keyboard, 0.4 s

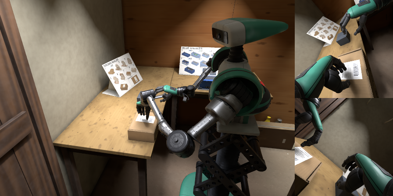R 67 633 1209, -69 70 21, -70 -71 7, 45, tips 15 17 124, 21 77 125, 4 77 125, -12 77 121, -27 80 109. L -15 656 1023, -1 100 1, 21 1 -98, 31, tips 15 -24 125, 21 -70 125, 4 -70 125, -12 -70 122, -28 -73 110. Base. Camera 1572, -1 46 89, 100 1 0

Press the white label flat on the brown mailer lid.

R> a10 r17 w20 z30 thumb 0 -8 0 index 0 8 0 middle 0 8 0 ring 0 8 0 little -1 9 -1 L> a11 r23 s85 z44 thumb 0 15 0 index 0 -15 0 middle 0 -16 0 ring 0 -17 0 little 0 -14 -2
